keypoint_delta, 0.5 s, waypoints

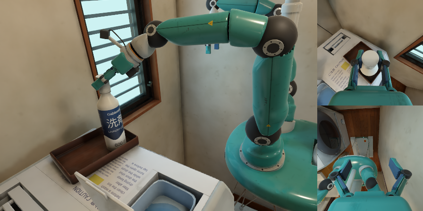R 266 253 1112, 0 100 0, 60 0 80, 96. L -206 202 614, -83 55 8, 10 0 100, 35. Camera 457, -4 44 90, 100 10 0

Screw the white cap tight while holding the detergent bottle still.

R498500500500501501500501501 L488507469528502535520502609
